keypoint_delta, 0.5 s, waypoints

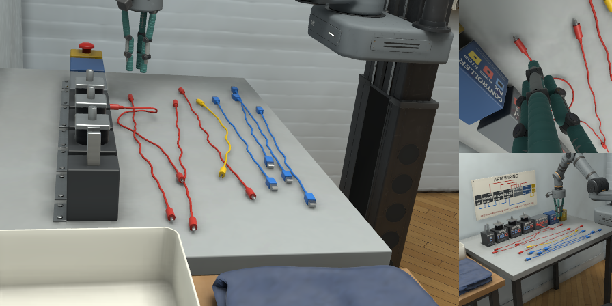R -182 396 1501, -1 100 -1, 91 1 42, 23. Base. Camera 495, 4 37 93, 99 -10 0

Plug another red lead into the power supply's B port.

R496500536501500512499500489
